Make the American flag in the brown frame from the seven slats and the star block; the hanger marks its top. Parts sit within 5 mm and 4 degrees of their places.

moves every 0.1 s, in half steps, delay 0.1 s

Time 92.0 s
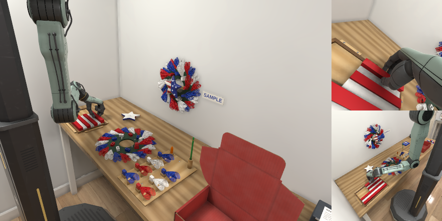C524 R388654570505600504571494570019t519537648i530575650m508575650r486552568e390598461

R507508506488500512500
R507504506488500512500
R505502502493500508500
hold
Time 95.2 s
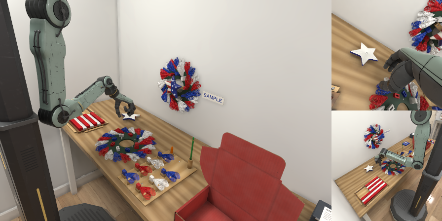C524 R443640548499600500585501552045t519524649i530588650m508588650r487548579e384597451

R615492444505522491500
R616492442509522487500
R617492439512524483500
R616494437512524479500
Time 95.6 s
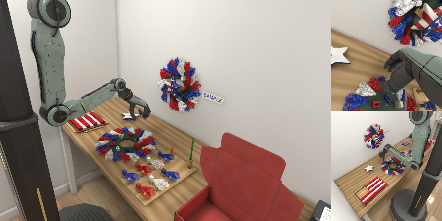C524 R469638536504600505592494539045t519524649i530588650m508588650r487548579e382597456

R614494436511524477500
R613494434510526478500
R613492434508526479500
R612492432505524482500
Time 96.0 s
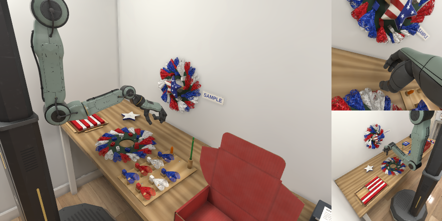C524 R495636521519597512596478520045t519524649i530588650m508588650r487548579e383597459

R611490431502524490500
R612486428500526496500
R611482426500526496500
R606480424500524496500
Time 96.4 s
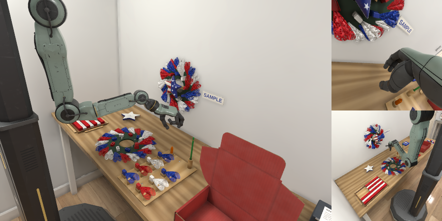C524 R520633506529595510596471501045t519524649i530588650m508588650r487548579e395598465

R602476421500524496500
R602472420501524497500
R598466417501524497500
R595462416500522496500
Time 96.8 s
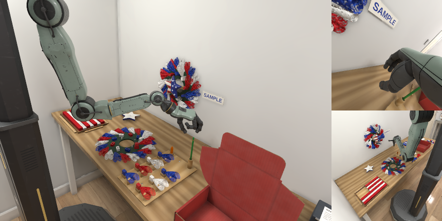C524 R543628488532595506594469484045t519524649i530588650m508588650r487548579e412595468

R592460413500522496500
R589454412501522497500
R585448412501520497500
R582444411499518498500
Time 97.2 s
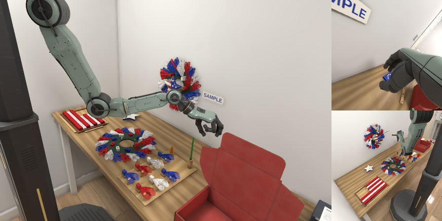C524 R563619468534594502589468468045t519524649i530588650m508588650r487548579e431589466

R579442408496518502500
R577438409496518506500
R571436412496516511500
R564436419497512512500
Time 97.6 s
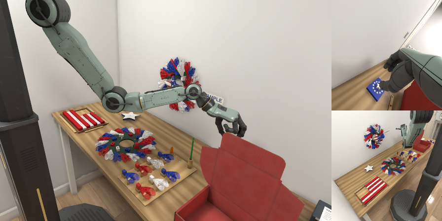C524 R581607447532595496585470457045t519524649i530588650m508588650r487548579e450578461

R551446434498510510500
R535458453498508505500
R520474473
R509486487
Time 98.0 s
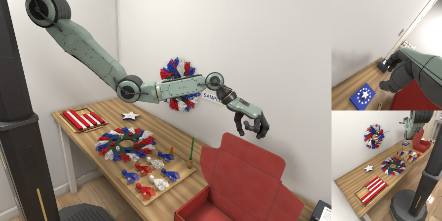C524 R592596432524597493583476451045t519524649i530588650m508588650r487548579e466563456

hold
R500498500
hold
hold
R501500502
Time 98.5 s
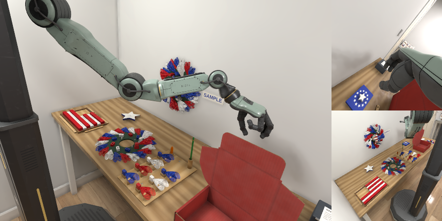C524 R593594430524597493583475450045t519524649i530588650m508588650r487548579e467562455

R501508502e501506502
R500518500e501518502
R500530500e500532500
R500538500e500540500
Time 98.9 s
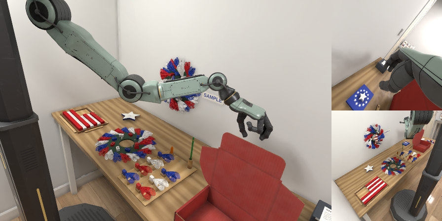C524 R593597430524597492583475450045t519524649i530588650m508588650r487548579e467563455

R500546500e500542500
R500550500e498542501
R498546501e500540500
R498536501e500538500
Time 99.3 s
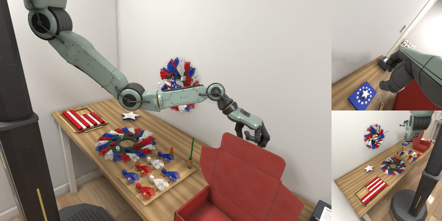C524 R593608430524597492583475450045t519524649i530588650m508588650r487548579e467572455

R500534500e501536502
R500536500e503536501
R500534500e503536501
R500536500e501538502
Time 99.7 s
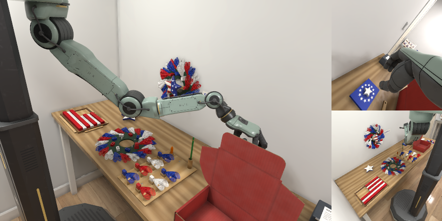C524 R593616430524597492583475450045t519524649i530588650m508588650r487548579e467581455

R500538500e501538502
R500536500e501538502
R500536500e501538502
R498538501e500538500
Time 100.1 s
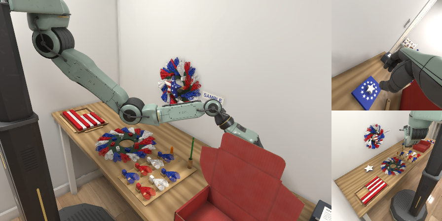C524 R593625430524597492583475450045t519524649i530588650m508588650r487548579e467589455

R498536501e500536500
R500534500e501536502
R500534500e503536501
R500536500e501536502
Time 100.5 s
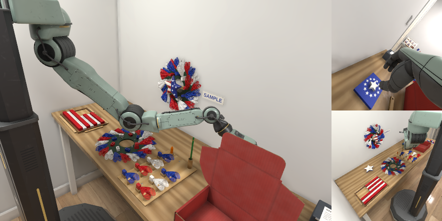C524 R593633430524597492583475450045t519524649i530588650m508588650r487548579e467598455

R500538500e501536502
R500536500e501536502
R500532500e503536501
R500524500e503536501
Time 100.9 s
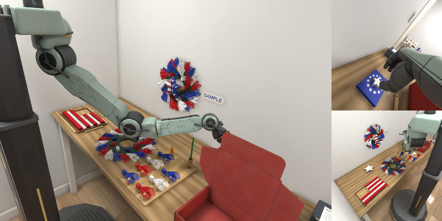C524 R593641430524597492583475450045t519524649i530588650m508588650r487548579e467606455

R498516501e503526501
Re501512502
hold
R500502500
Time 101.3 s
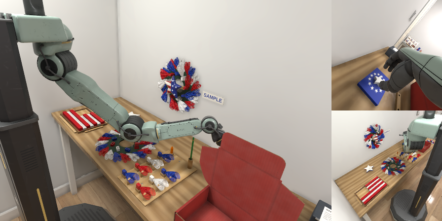C524 R593644430525597492583475450045t519524649i530588650m508588650r487548579e467611455

hold
hold
R504512498503500507500
R507524497509500514500
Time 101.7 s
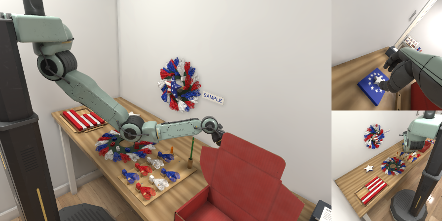C524 R593644430524597493583476450045t519524649i530588650m508588650r487548579e467611455

R512534492510500517500
R512538492511500519500
R508534494509502515500
R503530496507502510500t500503500i500499500m500498500
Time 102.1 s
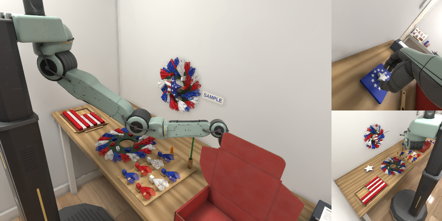C524 R595652429510599501586491449045t519524649i530588650m508588650r487548579e475601452

R500522500t500506500i500495500m500495500
R501512502t500509500i500492500m500492500
R501506502t500510500i500490500m500490500
Rt500511500i500490500m500489500
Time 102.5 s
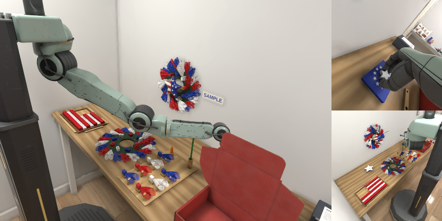C524 R595656429507600503585495448031t519532649i530582650m508582650r487548579e478596451

Rt500504500i500495500m500495500
Rt500499500i500495500m500495500
Rt501504499i500498500m500498499
Rt501512497i499495499m500495498r500501497
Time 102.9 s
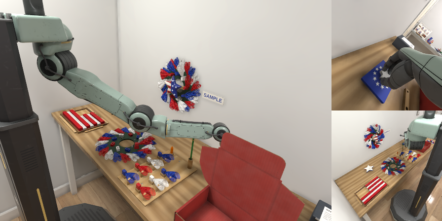C524 R595656429507600503585495448020t519535649i531574650m508574650r487548579e478596451

Rt502519494i499493497m500492496r500500496
Rt502519494i499492497m500491496
Ri499491497m500490496r500500497
Ri498490497r500500497
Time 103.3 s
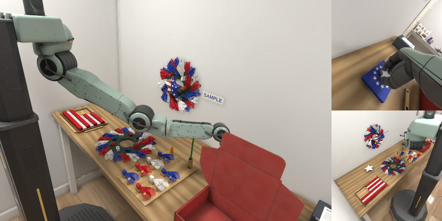C524 R595657429507600503585495448016t520539648i531574650m508574650r487548575e478596451

Rr500500497
Ri498491497r500501497
R500498500r500501497
R500490500e502488499
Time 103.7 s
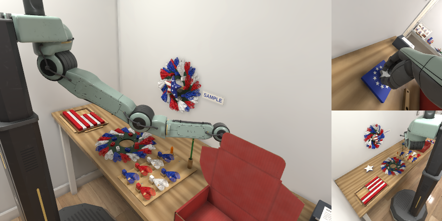C524 R595657429507600503585495448016t520539648i531574650m508573650r487549571e478596451

R500476500r500501497e502474499
R500460500e502462499
R498450501e500458500
R498442501t501518494r500502499e500458500
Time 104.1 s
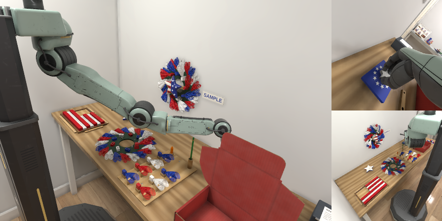C524 R595650429507600503585495448016t520539648i531574650m508573650r487550568e478591451

R498450501e500458500
R500458500e502456499
R500460500e502456499
R500456500e502456499
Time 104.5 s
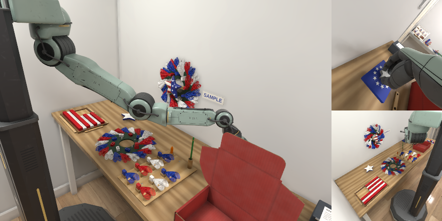C524 R595639429507600503585495448016t520539648i531574650m508573650r486552567e477582451

R498460501e500456500
R498470501e502456499
R500484500
hold
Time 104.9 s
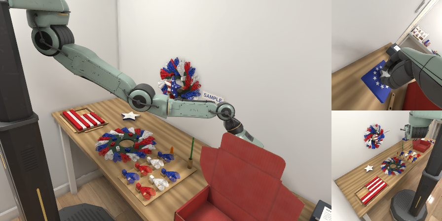C524 R595632429507600503585495448016t520539648i531574650m508573650r486552567e478572451

hold
hold
hold
R491498519499498498500
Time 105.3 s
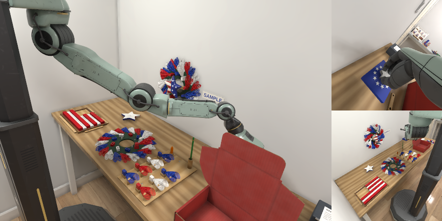C524 R595632429507600503585495448016t520539648i531574650m508573650r486552567e478571451

R485500540498498496500
R478502552498498492500
R473500552497496488500
R469502552496496486500
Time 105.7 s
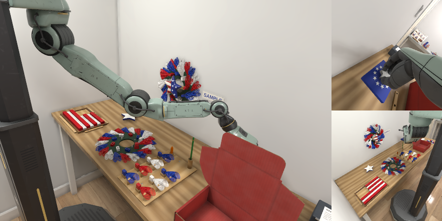C524 R592632438512599502586490450016t520539648i531574650m508573650r486552567e472580455

R463502553497496484500
R455502559497496479500
R448504564496496478500
R442504569497494479500
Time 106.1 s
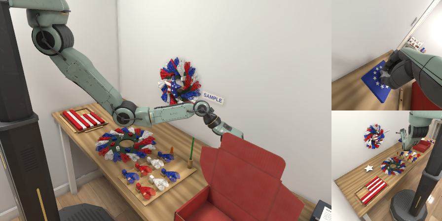C524 R583632450526596499585476453016t520539648i531574650m508573650r486552567e458596461

R429502584500492487500
R416504594501490493500
R410504599502488499500
R407504598502488504500
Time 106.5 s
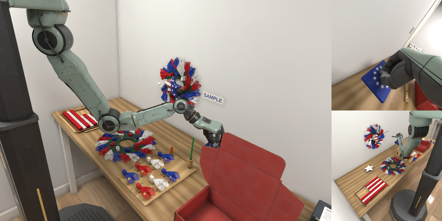C524 R567632469536593501585468459016t520539648i531574650m508573650r486552567e439610468

R404504598502486504500
R403506596503486505500
R403504596503486505500
R403504594503484505500
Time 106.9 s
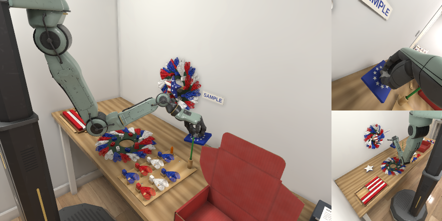C524 R545633491533594505589470467016t520539648i531574650m508573650r486552567e422617472

R402506592503484505500
R402506592504484505500
R400506593504484505500
R399506591503484505500
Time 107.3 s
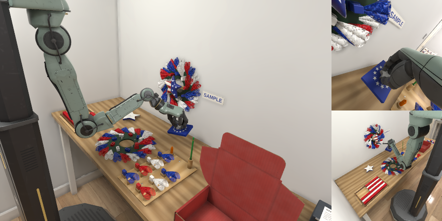C524 R523634511531595511593472477016t520539648i531574650m508573650r486552567e407621472

R398506589503484505500
R398506589504482505500
R398508589504482505500
R396508590503484505500
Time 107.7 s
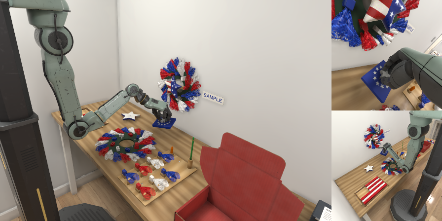C524 R500635531527595516596475488016t520539648i531574650m508573650r486552567e397622469

R396508590503484507500
R397508587503482507500
R396508586505482506500
R395510587505484506500
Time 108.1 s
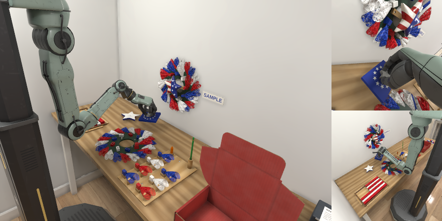C524 R477636550522595521597478499016t520539648i531574650m508573650r486552567e392622468

R393510587503484507500
R393510587503484507500
R392510586503484507500
R392512586503486507500
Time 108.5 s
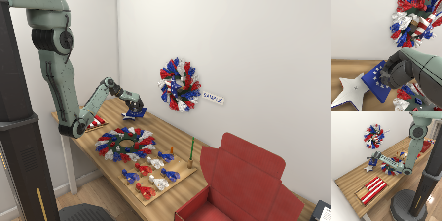C524 R453638569516595525598481509016t520539648i531574650m508573650r486552567e392622470

R394512585503486507500
R391514584500486509500
R389514585491488509500t500518495
R390516586482490508500
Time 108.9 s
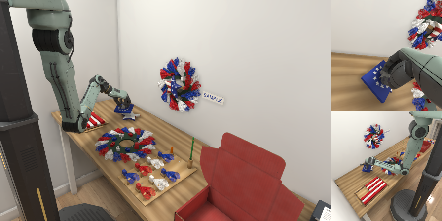C524 R429641587510596527597485519016t520539648i531574650m508573650r486552567e391621479

R394518585476490509500
R398520580473490508500
R417520563482494504500
R440518541492496502500
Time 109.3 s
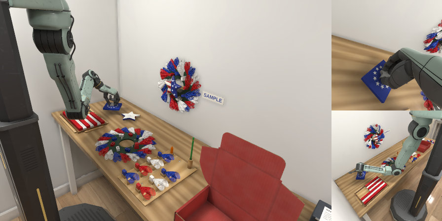C524 R405645604504599509596494527016t519539649i531573650m508573650r486552567e386615502

R468514521
R486510509
R497506504
R498502501501500502500
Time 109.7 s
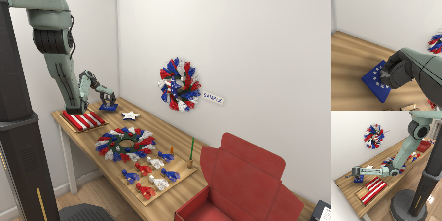C524 R399649608504600507596494528016t519539649i531573650m508573650r486552567e382612509

R500500500
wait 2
R500500500
Rt501518494i499492498m499490496
hold
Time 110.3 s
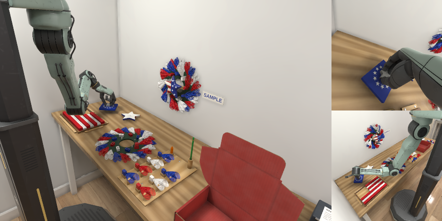C524 R399649609503600508596495528016t519539649i531573650m508574650r486552567e382612509

hold
R500514500498502501500
R501526502496504502500
R503528501
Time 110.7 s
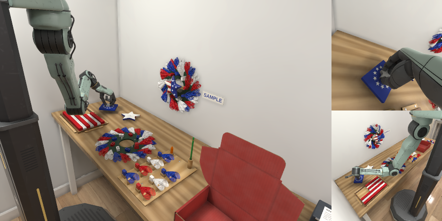C524 R399650609503600507596495527016t519539648i531574650m508574650r486552567e382612509

R502524499
R499518498
R499510498t501513496i499494498m500492497
Rt500505499i500498499m500497499
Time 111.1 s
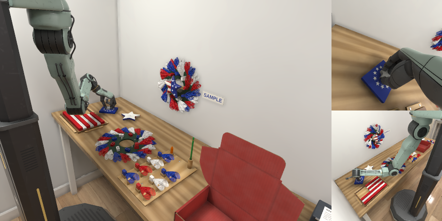C524 R399656609502600506596496526016t519539648i531574650m508574650r486552567e382612509

Rt500499500i500501500m500501500
hold
Ri500501500m500501500
Rt500500499i500501500m500501500
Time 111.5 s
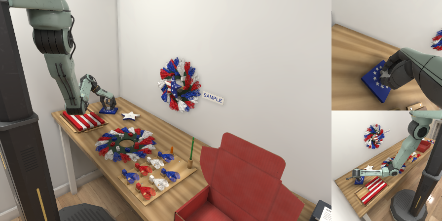C524 R399656609502600506596496526020t519537649i531575650m508575650r486552567e383612509

Rt500498500i500503500m500503500
Rt500493500i499507500m500507499r500498503
Rt500492500i499509500m500509499r500497507
Ri500505500m500505500r500497508
Rr500499507
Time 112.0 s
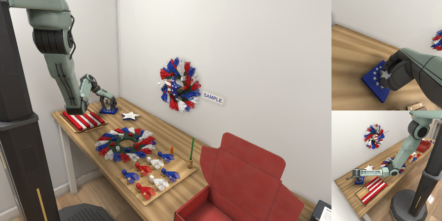C524 R399656609502600506596496526033t519531649i530582650m508582649r487550571e383612509

Rr500500505
Rr500500503
hold
Rr500500501
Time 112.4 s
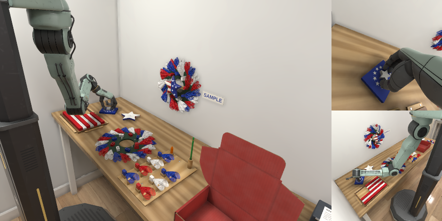C524 R399656609502600506596496526037t519528648i531584650m508584650r487549579e382612509

R500498500
R500496500
R500494500499492498500
R500490500499484498500
R501488497501476497500
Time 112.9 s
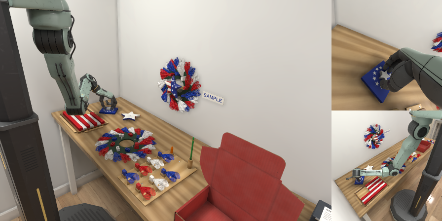C524 R399655609503600506595495530037t519528648i531584650m508584650r487549579e383612508

R501486497502466495500t500498500i500502500m501502500
R500486496501458493500t500495500i500504500m501505500
R498486496503454492500i500504500m500504500
R500486496506454493500
